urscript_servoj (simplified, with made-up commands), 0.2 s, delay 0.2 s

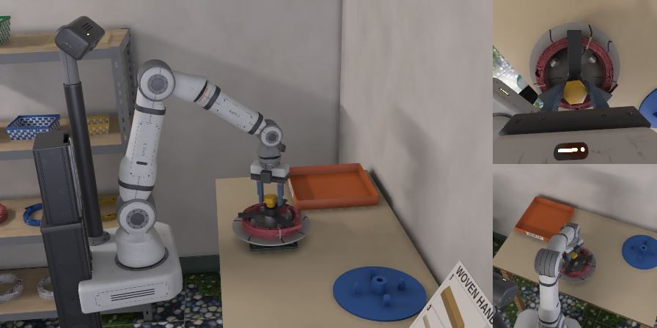R joints 0 8 119 0 52 125, 474 0 136, 0 0 -100, 82 -57 0, 51. Torso joints 395. Base. Camera 45 -1660 1002, 19 90 -40, 97 -23 -4
servoj([-0.0009, 0.1480, 2.0768, -0.0011, 0.9135, 2.1780])
rq_move(136)
set_torso([0.395])
set_base([0.000, 0.000, 0.0000])

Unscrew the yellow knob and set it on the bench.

servoj([-0.0003, 0.1485, 2.0773, -0.0007, 0.9119, 2.6378])
